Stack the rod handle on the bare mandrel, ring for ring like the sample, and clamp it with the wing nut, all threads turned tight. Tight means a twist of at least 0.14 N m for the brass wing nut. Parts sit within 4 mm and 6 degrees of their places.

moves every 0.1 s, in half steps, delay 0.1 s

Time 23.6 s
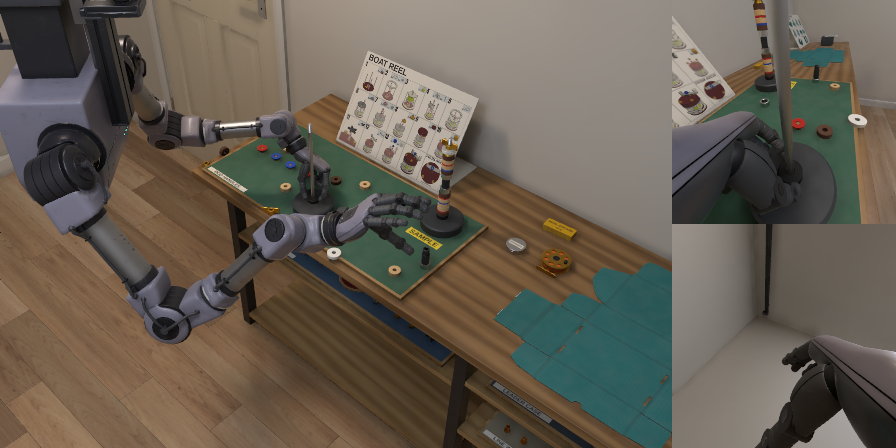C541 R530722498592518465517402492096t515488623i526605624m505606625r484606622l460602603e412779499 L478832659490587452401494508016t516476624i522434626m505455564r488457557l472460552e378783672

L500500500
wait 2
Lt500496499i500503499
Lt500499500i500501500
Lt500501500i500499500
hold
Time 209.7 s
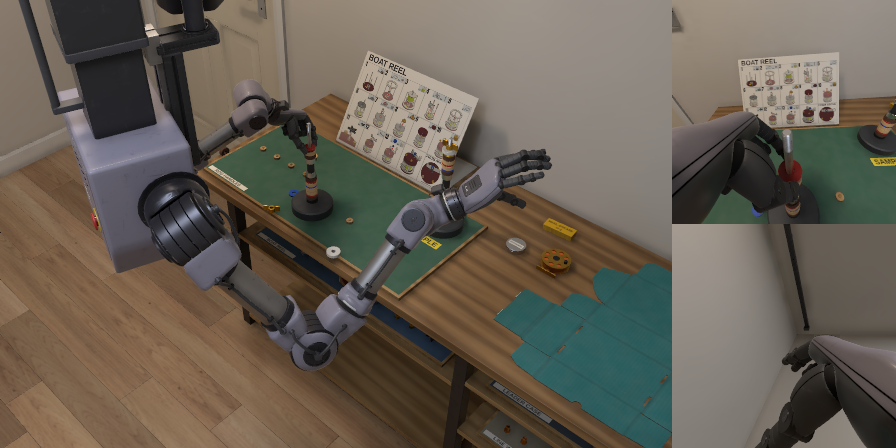C541 R588722532598518508519402499096t515488623i526605624m505606625r484606622l460602603e481779482 L475789659540587472454492411014t515474624i522435625m505455563r488457555l472460551e378785621

hold
Lt501500500i500499500
Lt500501500
Lt500504500i500496500
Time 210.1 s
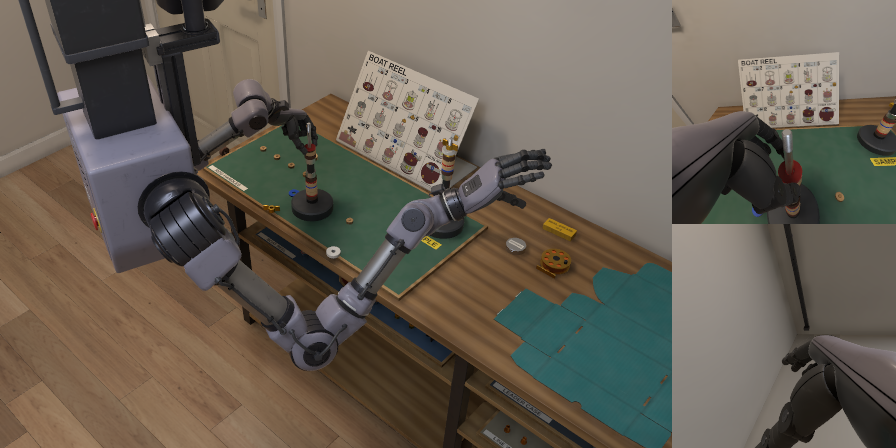C541 R588722532598518508519402499096t515488623i526605624m505606625r484606622l460602603e481779482 L475789659540587472454492411016t515476624i522433625m505455563r488457555l472460551e378785621

hold
Lm500501503r500501503l500501502
Lm500501507r500501505l501502505
L495500503t500502500i500497500m500502507r500501505l501503506
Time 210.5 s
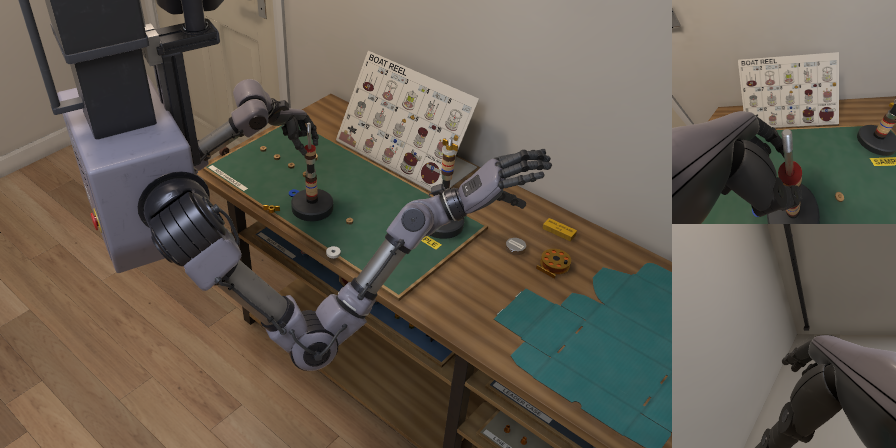C541 R588722532598518508519402499096t515488623i526605624m505606625r484606622l460602603e481779482 L475789659540587472454492411022t515479624i523429625m505455563r488457555l472460551e378785621

L487498509t500504500i500495500m500500506r500501506l500501505
L474494518m500500504r500501505l500500504
L458488531i500497500r500501504
L452490543501498502500m500500502
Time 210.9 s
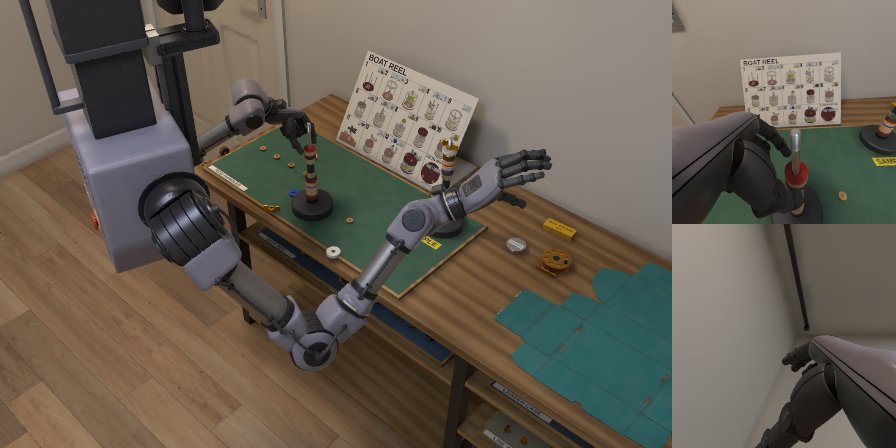C541 R588722532598518508519402500096t515488623i526605624m505606625r484606622l460602603e481779482 L472789661540587472454492411027t515483624i523425626m505457572r489459564l473462558e372782625

L455496554
L464516564500496503500r500500501
L475536576498492501500
L487554582499490498500
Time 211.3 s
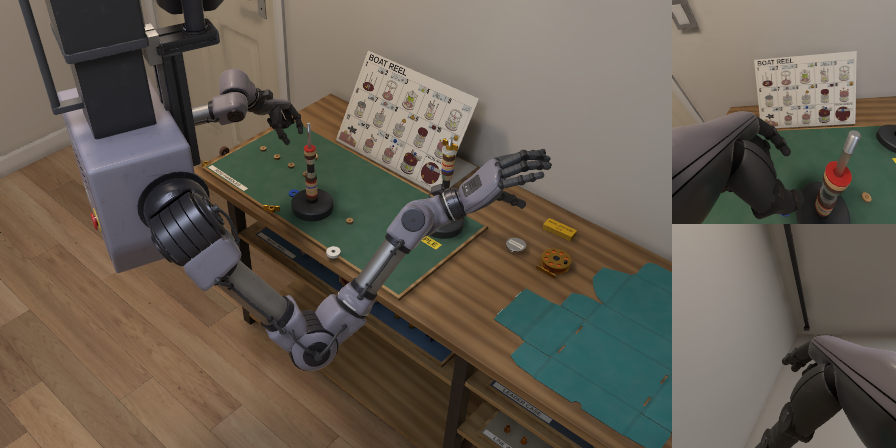C541 R588722532598518508519402499096t515488623i526605624m505606625r484606622l460602603e481779482 L463789672539588473456492411028t515483624i523424626m505457574r489460566l473462559e355763642

L494564582500488497500
L501568578500488497500
L507572576500488497500
L510574574500488497500
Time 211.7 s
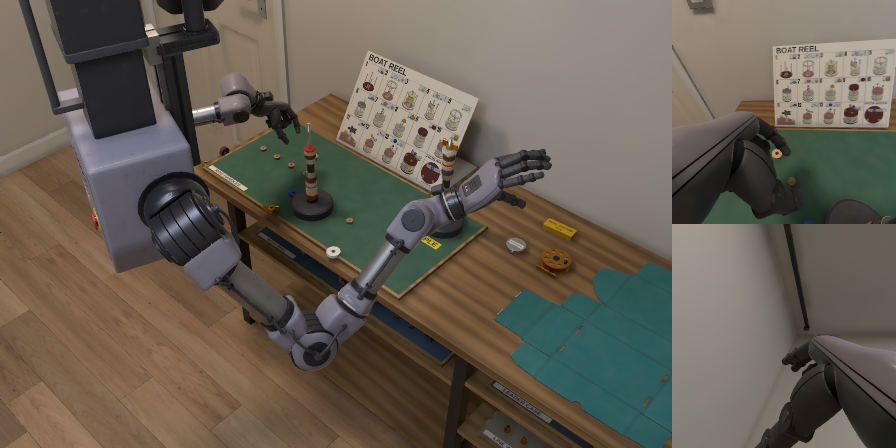C541 R588722532598518508519402499096t515488623i526605624m505606625r484606622l460602603e481779482 L461801690543587475463492407028t515483624i523424626m505457574r489460566l473462559e358766641

L511578572503488498500
L512578570504488499500
L515572563503488500500
L514562556503488500500
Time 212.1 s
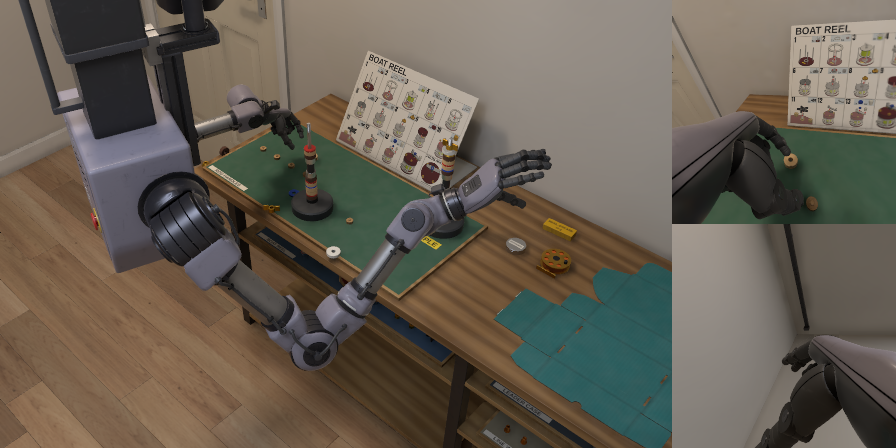C541 R588722532598518508519402499096t515488623i526605624m505606625r484606622l460602603e481779482 L463817706546586479471493405028t515483624i523424626m505457574r489460566l473462559e372773637

L512552545503490500500
L509538530504494502500
L507526517502496503500
L506514508501496502500
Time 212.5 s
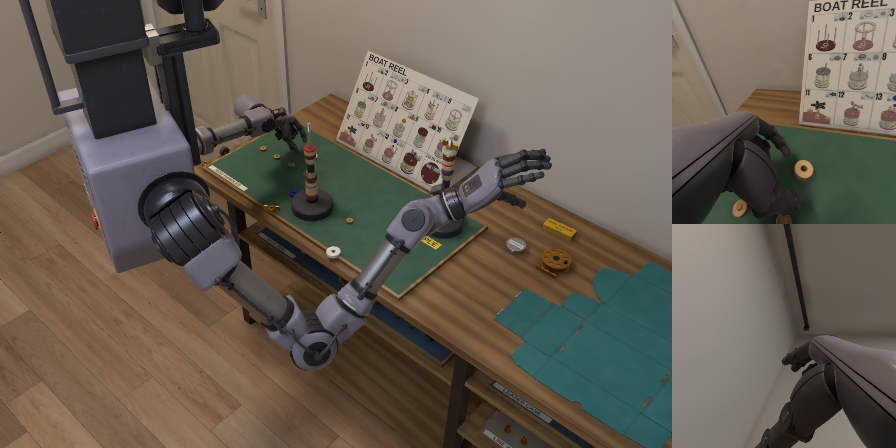C541 R588722532598518508519402499096t515488623i526605624m505606625r484606622l460602603e481779482 L465828716547587483477494403028t515483624i523423626m505457574r489460566l473462559e385775637

hold
hold
hold
L507500500
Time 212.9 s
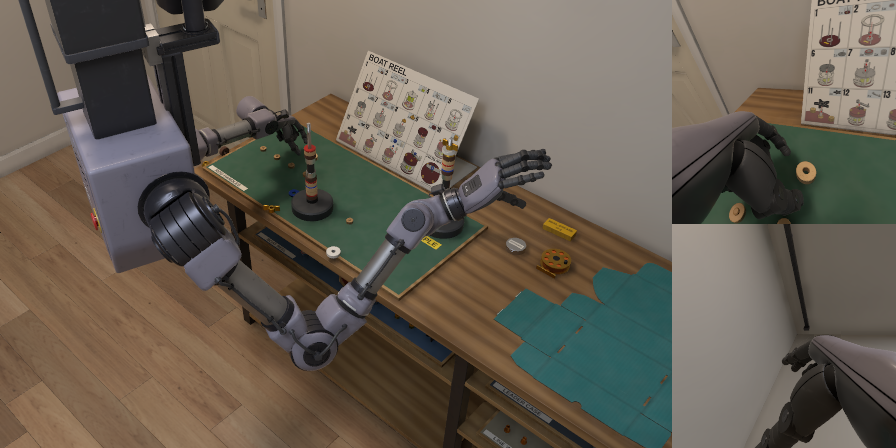C541 R588722532598518508519402499096t515488623i526605624m505606625r484606622l460602603e481779482 L466830718547587485479494402028t515483624i523424626m505457574r489460566l473462559e388775636

L514504502
L526510506
L533516506
L532524504
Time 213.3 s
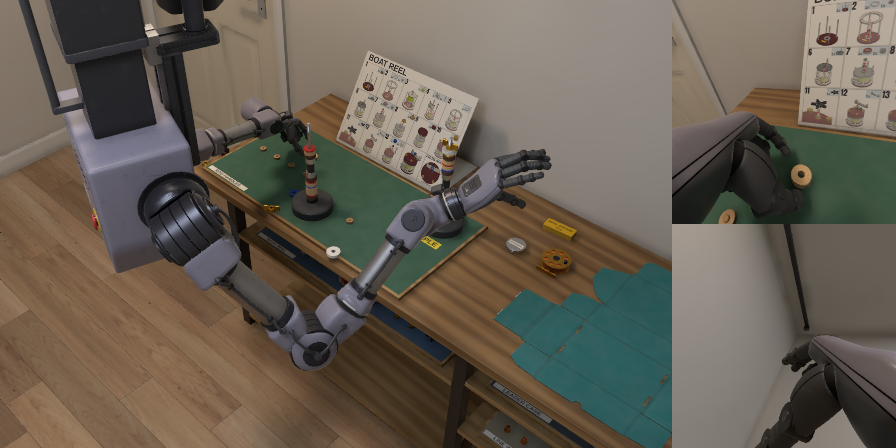C541 R588722532598518508519402499096t515488623i526605624m505606625r484606622l460602603e481779482 L470832718547587485479494402028t515483624i523424626m505457574r489460566l473462559e392775636

L521530502
L510530500502500499500
L503526500t500498500i500502500
L500518500500500500500
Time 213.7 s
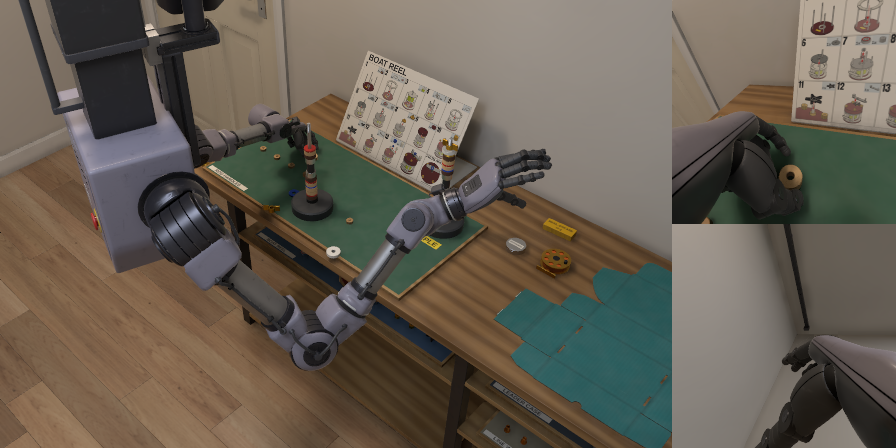C541 R588722532598518508519402499096t515488623i526605624m505606625r484606622l460602603e481779482 L474837719547587485478495403028t515483624i523424626m505457574r489460566l473462559e402773636

L501510502t500493499i499507499m500500499r500500499l500500499
L501504502t500499500i500501500m500499500r500501500l500500501
Lt501495499i500504499m500500499r500500499l500501500
Lt500502500i500498500m500500501r500500501l500500501
